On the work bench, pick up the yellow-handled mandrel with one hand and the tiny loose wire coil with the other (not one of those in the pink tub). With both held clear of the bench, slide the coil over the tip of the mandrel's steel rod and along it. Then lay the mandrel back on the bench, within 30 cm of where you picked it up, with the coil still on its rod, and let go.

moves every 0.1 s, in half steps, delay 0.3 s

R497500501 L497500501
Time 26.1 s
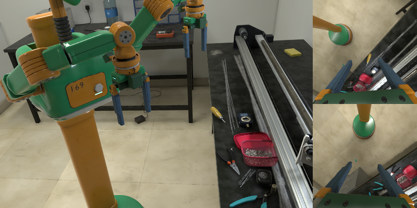C531 R473604409500600501579500561080e424553393 L527598502499600499579501561080e494540464

hold
L496498505502498501500
R496500500 L495498511506496501500
L495498520510494502500
L495496529513490501500e517518497
L494492537516488503500e522524495
L493490543522486504500e523526493
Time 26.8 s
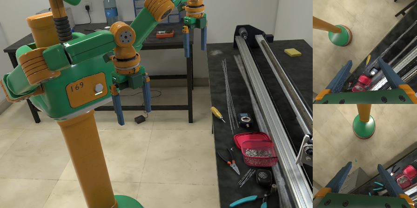C531 R473604409500600501579500561080e424553393 L527597505498600503578499563080e495540464

L491486549527484504500e524530491
L488478554531482505500e526536492
L487470556537480506500e529540496
L488464558541480506500e529546496
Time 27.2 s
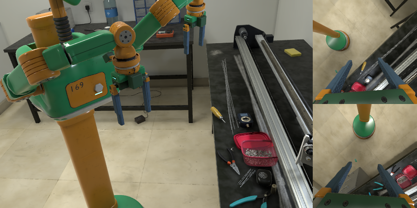C531 R473604409500600501579500561080e424553393 L526596513495599516572492569080e499544463

L487454560548480507500e529550498
L486440558552480507500e528560497
L488428550558482507500e528562502
L491418538564484510500e526566506
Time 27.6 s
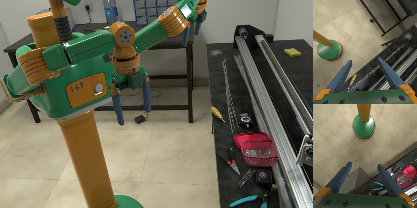C531 R473604409500600501579500561080e424553393 L524589525486590541561475575080e504552462

L495410524567486512500e524570511
L502402510571488513500e521570521
L511398492577490514500e516572523
L520400472582492518500e512570527
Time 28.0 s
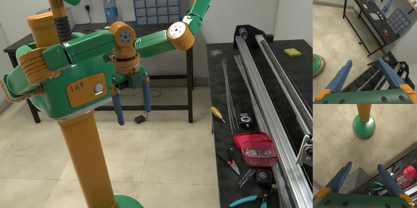C531 R473604409500600501579500561080e424553393 L523573535474563573555447565080e510565462

L531408448585494522500e506570534
L540420428587498523500e501570545
L551438409589500526500e497564549
L560462395592502530500e491560549
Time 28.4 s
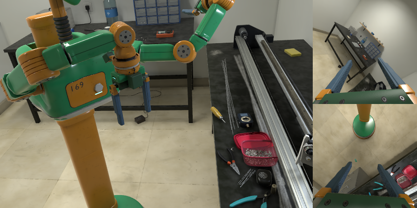C531 R473604409500600501579500561080e424553393 L527551531463508593559425530080e513580467

L564490386594502535500e488554554
L565518380598502537500e485546561
L552540365606504532500e483532565
L520548335622508517500e487512565
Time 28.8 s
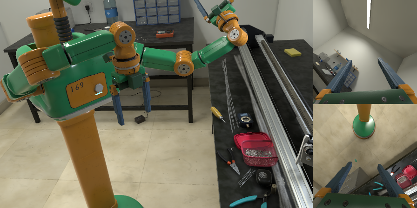C531 R473604409500600501579500561080e424553393 L539540510470441575574436480080e513594476

L481560314631518497500e492490556
L452594314636530488500e496478547
L426634337636538484500e498468541
L395650374627546473500e503458532
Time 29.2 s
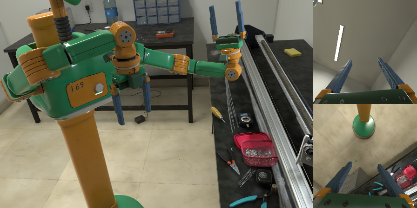C531 R473604410500600501579500561080e424553393 L547551472484402491579493439080e509600494

L374640419610552458500e505456518
L375624461591552447500e507460508
L392624494572544436500e504466506
L417632517547538423500e503478499
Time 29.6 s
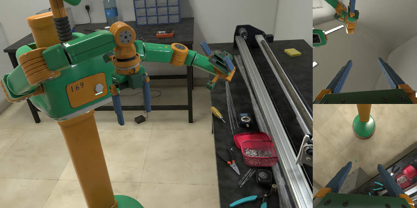C531 R473604409500600501579500561080e424553393 L531577445460441430562539432080e508595500

L443636527521538408500e508490488
L469630528498544404500e511496476
L488616530485552409500e512500470
L502598534482558416500e510498474
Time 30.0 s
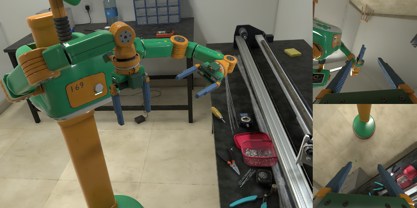C531 R473604409500600501579500561080e424553393 L511605445426504433563538432080e509588502

L513586539480562425500e508496477
L524576544481566432500e507494479
L534564546484570440500e506492478
L542552546487572448500e508492473
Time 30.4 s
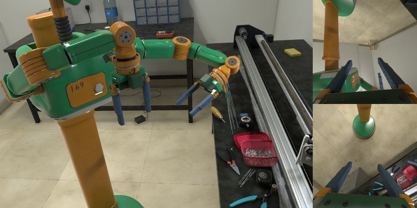C531 R473604409500600501579500561080e424553393 L510629451422548460541492409080e511587497

L549542547491572454500e507492477
L554530545493570459500e507490479
L558518542496568465500
L557508540501564470500
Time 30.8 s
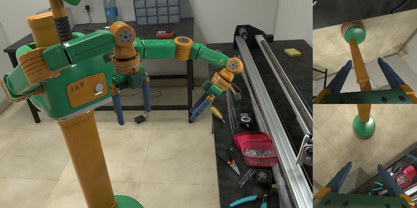C531 R473604409500600501579500561080e424553393 L520644463438578494475474407080e513586491

L556500537506560474500
L553494533506556478500
L549490527508550484500
L543488522509542486500
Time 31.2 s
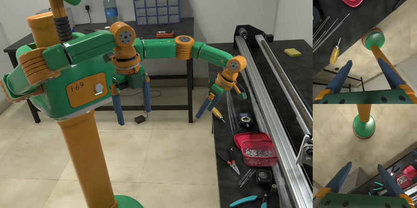C531 R473604409500600501579500561080e424553393 L533646472461590519430484431080e514584488

L537488520507536490500
L531486514506532492500
L523488513508524493500
L517490510507518494500
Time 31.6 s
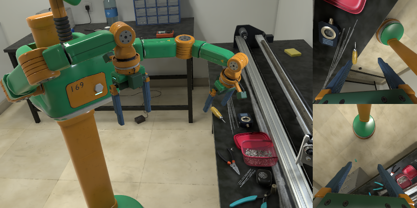C531 R473604409500600501579500561080e424553393 L543644477479592534410495457080e514582486

L510494507504510497500
L501496503501504498500
L497498501
hold
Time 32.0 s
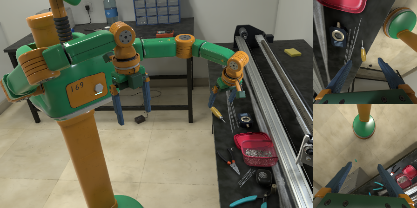C531 R473604409500600501579500561080e424553393 L548642479487591540405499470080e514581485

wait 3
L494498499
L493498501
L493498501
hold
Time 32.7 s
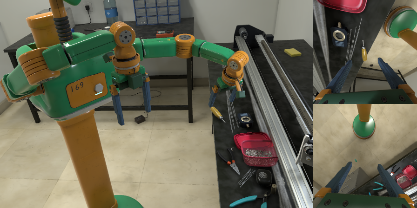C531 R473604409500600501579500561080e424553393 L548642479488591540404500471080e515581485

hold
R496500498503504499496 L496508503500500500493
R495498496508510497486 L497520507500500500475
R496496494514518498500 L497534512500502500500
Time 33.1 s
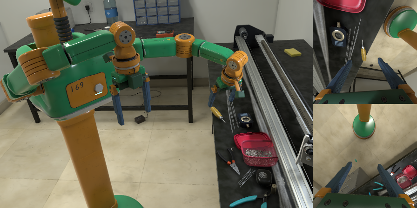C531 R473604409500600501579500561080e424553393 L548642479488591540404500471080e514581486

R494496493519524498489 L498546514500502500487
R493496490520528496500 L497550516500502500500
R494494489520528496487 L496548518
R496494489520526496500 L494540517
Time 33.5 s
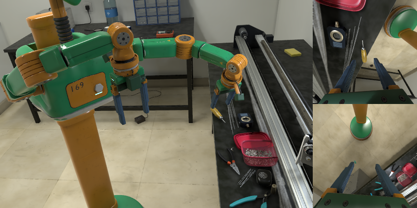C531 R473603409501600507583495555066e423553391 L548646480488591541404500471055e514583486

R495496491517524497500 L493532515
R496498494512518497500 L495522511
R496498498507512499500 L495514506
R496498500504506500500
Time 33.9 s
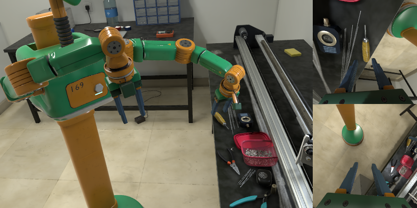C531 R472602406507597521593486535042e419556385 L547657484487590541404499472042e514587486

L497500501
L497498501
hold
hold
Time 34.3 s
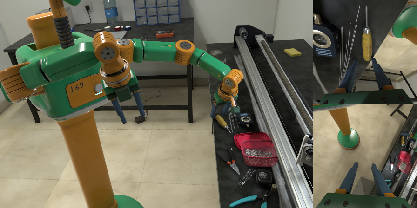C531 R472602405510596527595483525042e416557383 L547661485488590541404500472042e514588487

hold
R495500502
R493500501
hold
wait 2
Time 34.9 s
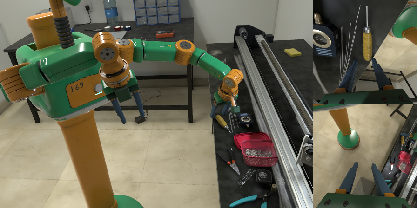C531 R472602405510596527595483525042e416557383 L547661486488591541404500472042e514588487

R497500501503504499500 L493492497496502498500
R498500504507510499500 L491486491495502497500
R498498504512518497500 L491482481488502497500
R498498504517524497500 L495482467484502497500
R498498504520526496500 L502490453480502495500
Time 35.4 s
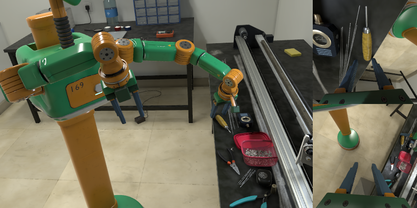C531 R472602405510595528596483523042e416557382 L547660485488591540404500473042e513588488

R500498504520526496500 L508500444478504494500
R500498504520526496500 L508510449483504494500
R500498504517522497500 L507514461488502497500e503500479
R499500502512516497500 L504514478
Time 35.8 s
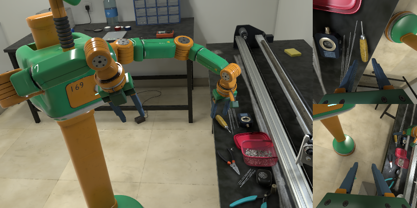C531 R472601406519591538598479502042e410560378 L547657477493596528403500475042e513585491

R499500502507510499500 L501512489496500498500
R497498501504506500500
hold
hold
